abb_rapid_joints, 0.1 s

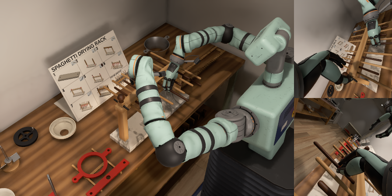R joints 94 27 -59 92 116 -71 11, 419 141 249, -3 10 -99, -3 99 10, 5, tips 13 33 105, 19 51 107, 4 50 106. L joints 79 104 -39 109 140 -89 31, 440 332 386, 0 0 -100, -87 50 0, 35, tips 12 -16 105, 18 -63 105, 4 -63 105. Torso joints 223. Base. Camera -174 992 1250, 45 -53 -72, -76 -65 1
T_ROB_R: MoveAbsJ [94.3,27.0,-59.5,92.4,116.2,-71.4,11.2], vmax, fine, tool0;
T_ROB_R: g_MoveTo 5.3;
T_ROB_R: Set_thumb [12.9,32.5,105.0];
T_ROB_R: Set_index [18.6,50.9,106.9];
T_ROB_R: Set_middle [4.2,49.9,106.4];
T_ROB_L: MoveAbsJ [79.3,103.7,-38.7,109.2,140.1,-89.4,31.3], vmax, fine, tool0;
T_ROB_L: g_MoveTo 34.6;
T_ROB_L: Set_thumb [12.2,-15.6,104.7];
T_ROB_L: Set_index [17.8,-62.7,105.3];
T_ROB_L: Set_middle [3.5,-62.9,105.2];
Set_torso [223.1];
Set_base [0.0,0.0,0.0];

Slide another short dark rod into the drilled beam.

T_ROB_R: MoveAbsJ [94.3,26.8,-59.5,92.0,116.1,-71.4,10.8], vmax, fine, tool0;
T_ROB_R: g_MoveTo 0.0;
T_ROB_R: Set_thumb [12.2,41.7,102.0];
T_ROB_R: Set_index [18.3,47.2,106.0];
T_ROB_R: Set_middle [4.1,44.4,104.2];
T_ROB_L: g_MoveTo 34.4;
T_ROB_L: Set_thumb [12.4,-14.8,104.4];
T_ROB_L: Set_index [18.3,-63.4,105.7];
T_ROB_L: Set_middle [2.9,-63.0,105.8];
